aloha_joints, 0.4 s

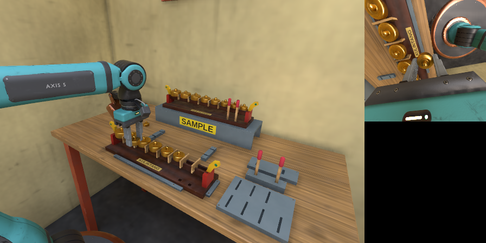R joints -10 -30 122 1 88 -104, 348 55 143, 0 2 -100, -91 -41 0, 38. Base. Camera 180 -533 479, 48 78 -41, 85 -52 1
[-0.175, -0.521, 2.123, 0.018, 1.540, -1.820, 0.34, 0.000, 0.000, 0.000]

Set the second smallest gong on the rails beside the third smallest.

[0.078, -0.378, 2.045, 0.004, 1.474, -2.072, 0.25, 0.000, 0.000, 0.000]
